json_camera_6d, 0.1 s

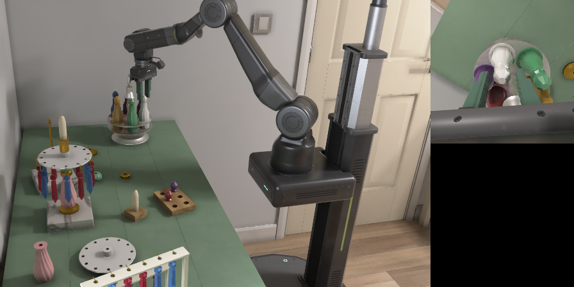R -281 -188 1930, -5 90 43, -50 34 -79, 37. Base. Camera 867, 6 -90 -43
{"arm": {"position": [-0.281, -0.188, 1.930], "rotation": [0.864, 0.256, -0.434, -0.501, 0.344, -0.794], "gripper": 0.037}, "base": [0.000, 0.000, 0.000]}

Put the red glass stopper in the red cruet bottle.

{"arm": {"position": [-0.277, -0.204, 1.910], "rotation": [0.862, 0.257, -0.438, -0.505, 0.343, -0.792], "gripper": 0.037}, "base": [0.000, 0.000, 0.000]}
